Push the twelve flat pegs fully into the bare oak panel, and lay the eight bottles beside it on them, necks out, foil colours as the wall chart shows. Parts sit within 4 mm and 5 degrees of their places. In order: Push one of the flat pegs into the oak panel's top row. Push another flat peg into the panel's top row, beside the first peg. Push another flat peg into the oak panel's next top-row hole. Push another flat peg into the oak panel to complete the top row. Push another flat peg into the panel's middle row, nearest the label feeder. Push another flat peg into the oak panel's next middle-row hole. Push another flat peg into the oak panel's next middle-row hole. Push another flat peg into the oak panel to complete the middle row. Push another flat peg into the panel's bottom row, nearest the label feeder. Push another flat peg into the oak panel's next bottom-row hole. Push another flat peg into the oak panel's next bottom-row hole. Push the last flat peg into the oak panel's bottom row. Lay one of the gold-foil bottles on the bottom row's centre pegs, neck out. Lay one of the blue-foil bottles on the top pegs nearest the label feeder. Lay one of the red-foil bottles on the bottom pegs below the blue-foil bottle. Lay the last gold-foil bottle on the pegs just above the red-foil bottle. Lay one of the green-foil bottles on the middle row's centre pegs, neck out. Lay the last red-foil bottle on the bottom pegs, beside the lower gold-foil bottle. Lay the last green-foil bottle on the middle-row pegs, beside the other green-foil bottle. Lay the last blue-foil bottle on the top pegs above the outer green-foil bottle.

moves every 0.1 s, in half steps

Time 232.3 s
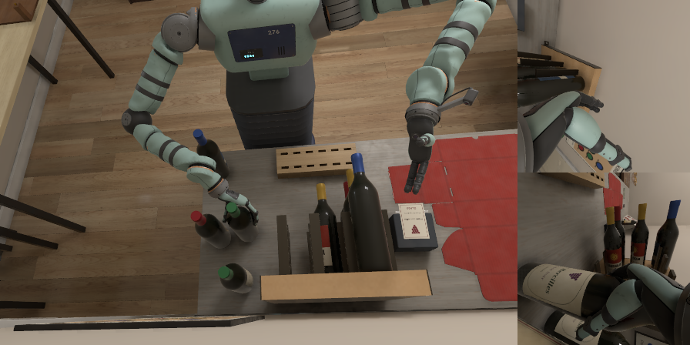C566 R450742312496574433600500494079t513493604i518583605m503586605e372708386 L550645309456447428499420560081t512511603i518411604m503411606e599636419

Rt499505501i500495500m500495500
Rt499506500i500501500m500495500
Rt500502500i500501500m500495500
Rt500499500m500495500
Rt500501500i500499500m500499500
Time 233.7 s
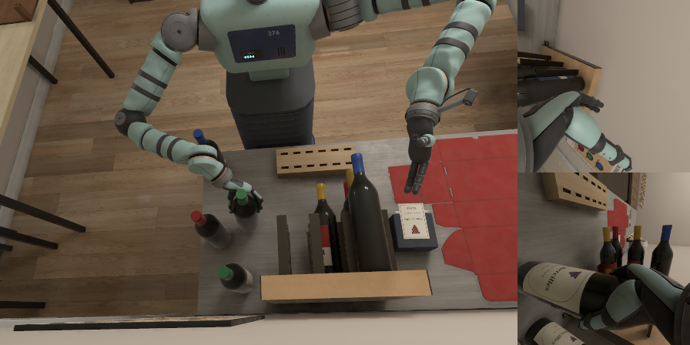C566 R456731318499575434598513514067t516500605i518580606m503579605e372699381 L550645309456447428499420560081t512511603i518411604m503411606e600636419

R523468530499474523500e517458467
R523472528499474525500e522462468
R525472529499472525500t495531497m501488499e524464470
R526472531497472523500e526464471
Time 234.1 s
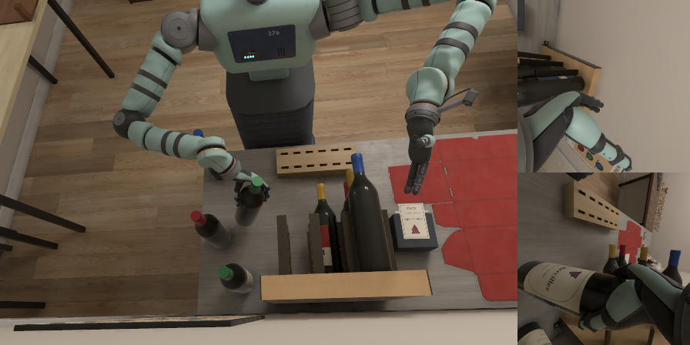C566 R462727324500574433589530533067t516501605i518581605m504579605e375692375 L550645308456447428499420560081t512511603i518411604m503411606e599636419

R526474533495474524500e529468473
R526476533493474524500e533466472
R526478533493474524500
R526478531493474524500t494530497m500487499
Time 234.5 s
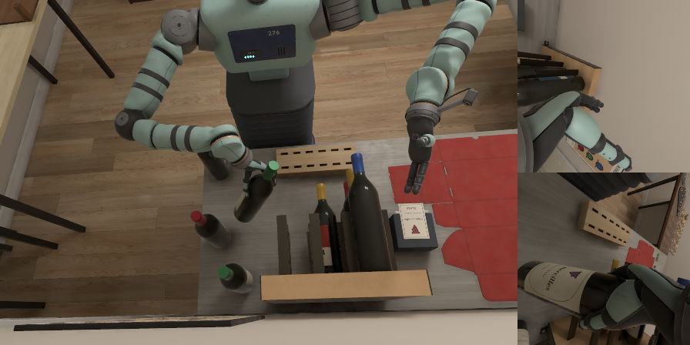C566 R468723330501571429574547548067t516501605i518581605m504579605e381685369 L550645309456447428499420560081t512511603i518411604m503411606e600636419

R526480531491474523500
R526482531489474523500
R526482533489474523500
R526482533486474522500
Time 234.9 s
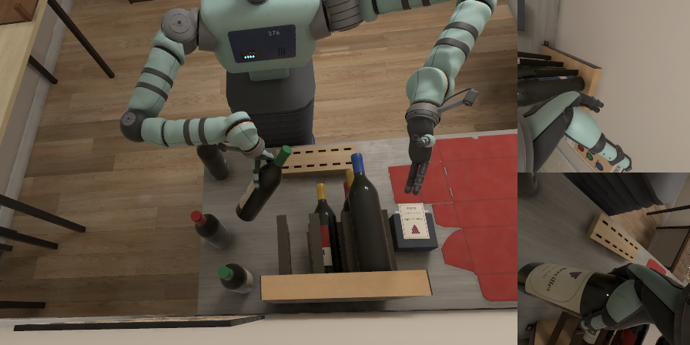C566 R474721336505565424555562556067t515502605i518582605m504580605e389680365 L550645309456447428499420560081t512511603i518411604m503411606e600636419

R526484531484474520500
R526486531484474520500
R526488531484474520500t493529497m501485499
R526488531482474519500
